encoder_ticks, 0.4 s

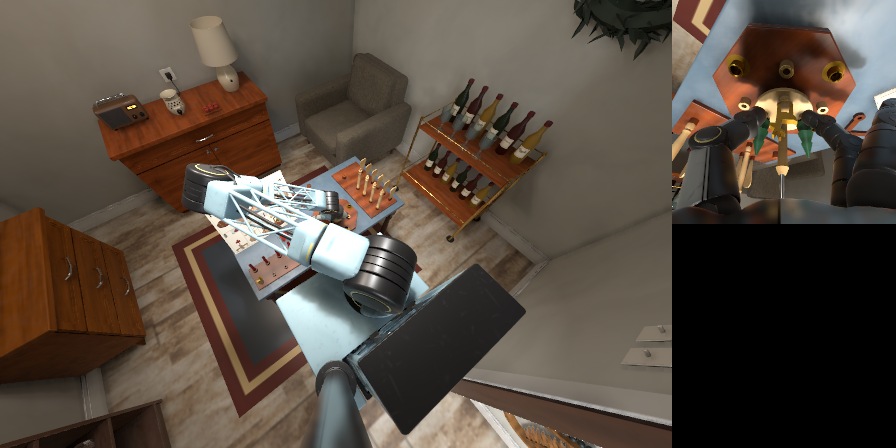R joints -31 85 -45 128 -37 -45 11, 523 -183 109, 25 -23 -94, 67 74 0, 47, tips 0 -36 176, 30 123 159, 0 34 178, -30 123 159. Torso joints 756. Camera -5 166 1150, 40 -28 -87, -57 -82 0
1691,3020,1539,3502,1626,1532,2179,47,0,-36,176,30,123,159,0,34,178,-30,123,159,756

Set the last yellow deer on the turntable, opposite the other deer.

1624,2967,1546,3563,1626,1538,2175,49,0,-37,176,30,125,157,0,35,178,-30,125,157,757
